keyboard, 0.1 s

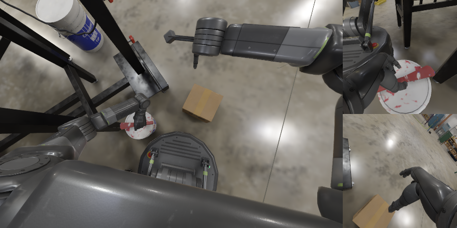R 71 448 323, 0 100 0, 18 0 98, 96, tips 15 -12 123, 23 106 124, 6 106 125, -10 40 67, -21 39 60. L -312 757 44, -49 87 -4, -9 0 100, 30, tips 15 -16 124, 15 -77 125, 6 -44 75, -10 -40 66, -21 -39 60. Camera 1020, -9 99 14, 100 9 0

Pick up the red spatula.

R> f4 L> a1 f4 s1
